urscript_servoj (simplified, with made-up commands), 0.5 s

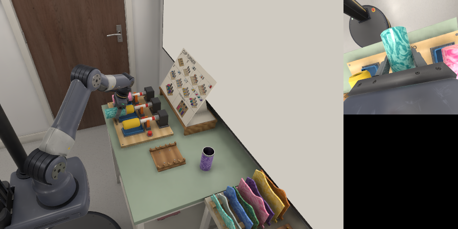R joints -46 59 57 15 78 -139, 390 426 68, -35 1 -94, 1 100 1, 57. Torso joints 538. Base. Camera 255 -669 977, 31 70 -65, 93 -37 5
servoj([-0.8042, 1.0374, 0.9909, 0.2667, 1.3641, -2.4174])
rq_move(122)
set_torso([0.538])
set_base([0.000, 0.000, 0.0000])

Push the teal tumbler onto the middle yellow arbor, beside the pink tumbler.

servoj([-0.7357, 1.1600, 0.7404, 0.2432, 1.5022, -2.4469])
rq_move(145)
